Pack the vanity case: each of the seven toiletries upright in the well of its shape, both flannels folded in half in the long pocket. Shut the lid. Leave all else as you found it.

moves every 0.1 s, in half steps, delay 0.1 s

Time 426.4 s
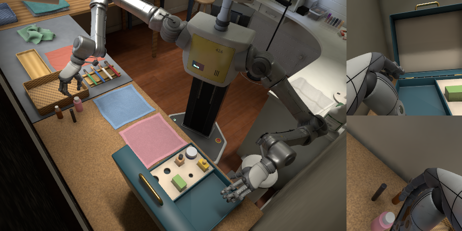C550 R401721462500600500432500427039t514524634i526579635m507578635r489543571e430640564 L578718349440580502548534581104t509510633i525388635m506387635r489387631e688709421

hold
R504498501
hold
R503498499
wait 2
R503510502t500497500i500502500m500502500
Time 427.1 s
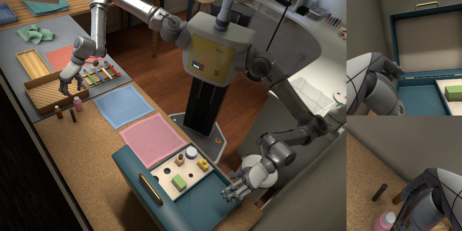C550 R402721461500600500432500427039t514524634i526579635m507578635r489543571e430640564 L578718349440580502548534581104t509510633i525388635m506387635r489387631e688709421

R503522502t499494500i500505500m500506500
R503530502t499494500i500506500
R503530502
R503530502
R503528502e493506486
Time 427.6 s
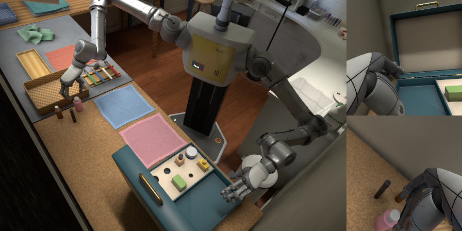C550 R402725461500600500432500427050t513518634i526584635m507584635r489543571e429641563 L578718349440580502548534581104t509510633i525388635m506387635r489387631e688709421

R503526502e494504484
R502526501
R502526501
R501526503
R501526503
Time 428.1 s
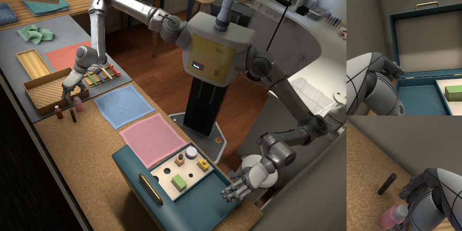C550 R402733461500600500432500427051t513517634i526585635m507584635r489543571e428643560 L578718349440580502548534581104t509510633i525388635m506387635r489387631e688709421

R502524501
R502514501
R502504501
hold
hold
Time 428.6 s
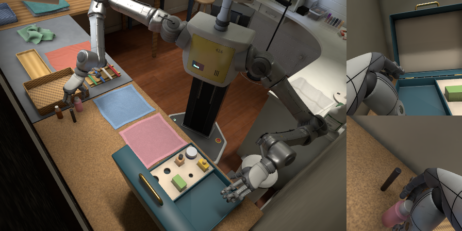C550 R402739462500600500432500427051t513517634i526585635m507584635r489543571e427645558 L578718349440580502548534581104t509510633i525388635m506387635r489387631e688709421

Rt501504500i499497500m500497500
Rt501506500i499495500m500495500
hold
Rt501504500i500496500m500495500
Rt501503500i500496500m500495500
Rt500503500m500495500
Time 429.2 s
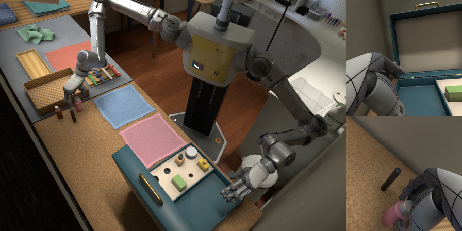C550 R402739462500600500432500427039t514524634i525579635m507578635r489543571e427645558 L578718349440580502548534581104t509510633i525388635m506387635r489387631e688709421

Rt500503500i500496500m500495500
Rt501504500i500496500m499500500
Rt500499500m500501500
Rt500501500i500501500m500499500
Rt500506499i500499500m500496499r500500499
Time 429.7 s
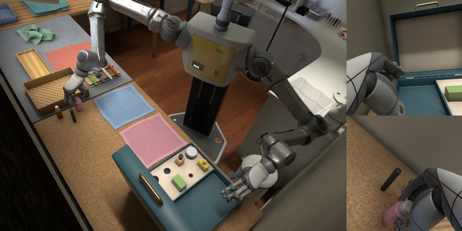C550 R402739462500600500432500427035t514525634i525575635m507576635r489543571e427645558 L578718349440580502548534581104t509510633i525388635m506387635r489387631e688709421

Rt501511498i500497499m500494498r500500497
Rt501508499m500496499
Rt500509498m500495498r500500497
Rt500509498i499496499r500500497
Rt501510498m500494499r500500497
Rt500510498m500494499r500500497
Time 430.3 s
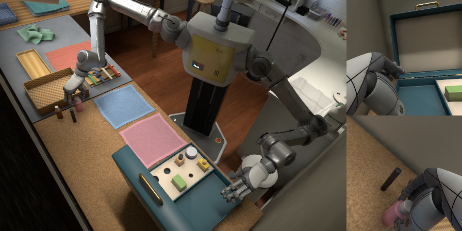C550 R402739462500600500432500427032t515527634i526575635m507574635r489543567e427645558 L578718349440580502548534581104t509510633i525388635m506387635r489387631e688709421

R508488498t500510498i500495500r500501497
R522472493t500511498r500501497
R546462477t500511498m500493498r500501497
R575464463500498500500t500511498i499495499
R592472450500494500500t501513497i499494498r500501498
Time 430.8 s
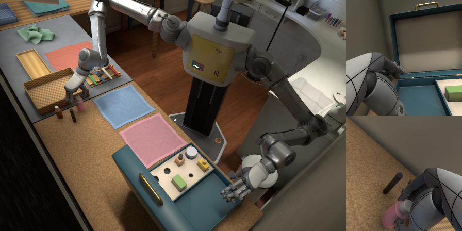C550 R406735460500600500432500427031t515527634i526574636m507574636r489545562e427644558 L578718349440580502548534581104t509510633i525388635m506387635r489387631e688709421

R596476441500486500500t501514496m499492497
R590478435500480500500t501514496r500502499e483506441
R588478431501476498500t501514497e485506428
R585478429501476498500t501513497e486502426
R584478426500474500500t501514497
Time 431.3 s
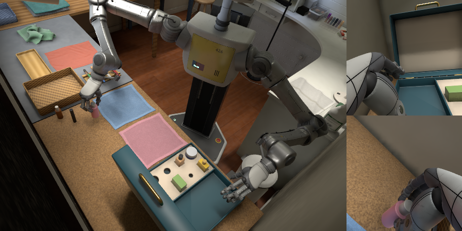C550 R429729444500600500442500419031t515527634i526574635m506574635r489547560e423646546 L578718349440580502548534581104t509510633i525388635m506387635r489387631e688709421

R584480426498472499500t501514497
R583478425498470499500t501514497
R580480426498470499500t501514497
R579478423500470500500t500514497e505496408
R579480423500472500500t500514497e510494404
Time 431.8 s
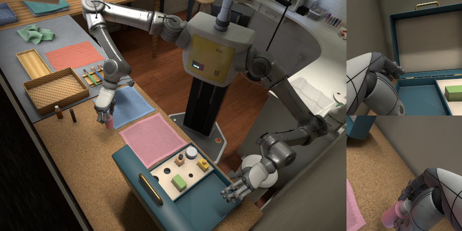C550 R450724425500600500463500407031t515527634i526574635m506573635r489547560e422647526 L578718349440580502548534581104t509510633i525388635m506387635r489387631e688709421

R580478421498474499500t500514497m500493498e515496404
R579480423498476499500t500514497e519500405
R579480423498476499500t500514497e526496405
R578482422497480501500t500514497e531498405
R578484422497484501500t500514497e539496404
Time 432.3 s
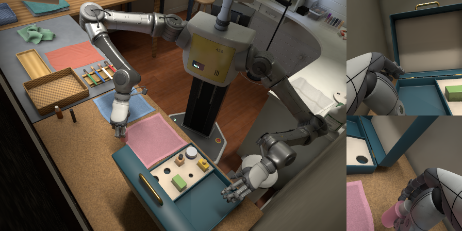C550 R471719404501600501486501401031t515527634i526574635m507574635r489547560e426645501 L578718348440580502548534581104t509510633i525388635m506387635r489387631e688709422

R576484421t500513497
R576486421500496500500t500513497
R576488421t500514497
R574494420t500514497
R571506417t500513497e566514410
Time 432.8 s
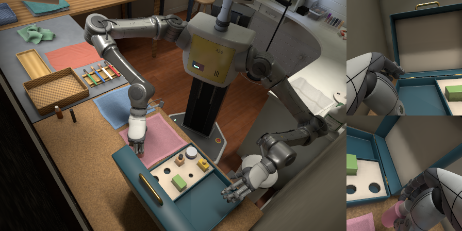C550 R491716383500600501494501400031t515527634i526574635m507574635r489547560e438645477 L579718348440580502548534581104t509510633i525388635m506387635r489387631e689710421

R564522417t500513497
R549538429t500513497
R530546450t500514497
R514540475t500514497
R503520492t500513497
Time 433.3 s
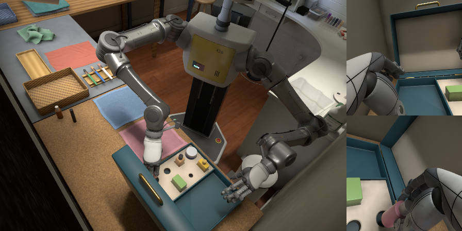C550 R506723364500600502494502400031t515527634i526574635m507574635r489547560e453651458 L579718348440580502548534581104t509510633i525388635m506387635r489387631e688709421

R499504502t500513497
Rt500513497
Rt500514497
R499498502498500499500t500514497
R498500503t500513497
